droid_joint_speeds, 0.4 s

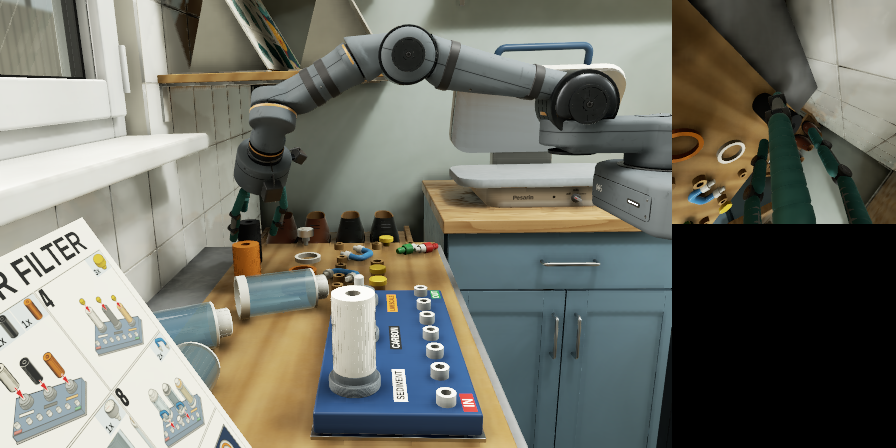R joints 1 -3 66 52 -60 59 -79, 805 -145 937, 30 -53 -79, 95 9 30, 82. Torso joints 793. Base. Camera 545 945 1207, 7 -97 -24, -100 -7 -3

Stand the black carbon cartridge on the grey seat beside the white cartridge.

[0.02, 0.02, 0.13, -0.16, 0.02, 0.00, -0.06, 0.36, 0.000, 0.000, 0.000, 0.000]
